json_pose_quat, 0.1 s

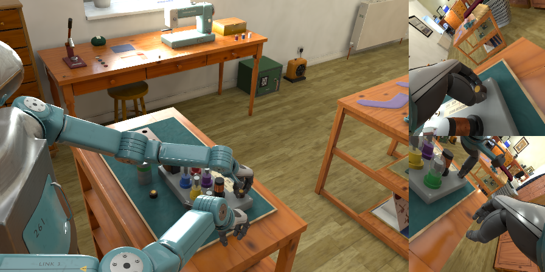R 579 59 105, 0 0 -100, 81 58 0, 32, tips 15 23 125, 21 70 126, 4 70 126. L 652 281 73, 1 0 -100, -76 -65 -1, 21, tips 15 -28 124, 21 -64 125, 4 -65 124. Base. Camera 419 -603 915, 9 82 -56, 100 -9 3
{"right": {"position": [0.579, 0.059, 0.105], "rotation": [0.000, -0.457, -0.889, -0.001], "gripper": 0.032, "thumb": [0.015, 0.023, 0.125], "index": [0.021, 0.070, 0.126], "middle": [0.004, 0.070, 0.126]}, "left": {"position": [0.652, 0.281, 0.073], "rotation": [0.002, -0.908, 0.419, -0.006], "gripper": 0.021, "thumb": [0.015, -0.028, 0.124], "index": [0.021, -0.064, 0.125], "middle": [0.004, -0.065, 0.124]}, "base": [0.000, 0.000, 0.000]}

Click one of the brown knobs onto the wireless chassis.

{"right": {"position": [0.581, 0.060, 0.104], "rotation": [0.001, -0.457, -0.889, 0.000], "index": [0.021, 0.071, 0.125], "middle": [0.004, 0.070, 0.125]}, "left": {"position": [0.652, 0.281, 0.056], "rotation": [-0.001, -0.908, 0.419, -0.002], "gripper": 0.006, "thumb": [0.020, -0.061, 0.111], "index": [0.020, -0.043, 0.117], "middle": [0.005, -0.054, 0.120]}}
